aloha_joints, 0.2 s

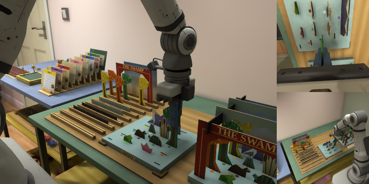R joints 10 26 119 0 35 -102, 509 -76 108, 1 0 -100, 100 3 1, 3. Torso joints 475. Base. Camera 21 -421 411, 67 66 -34, 70 -71 -1
[0.169, 0.448, 2.070, 0.002, 0.617, -1.774, 0.02, 0.475, 0.000, 0.000, 0.000]

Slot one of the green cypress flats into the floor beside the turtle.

[0.169, 0.449, 2.069, 0.002, 0.617, -1.774, 0.14, 0.475, 0.000, 0.000, 0.000]
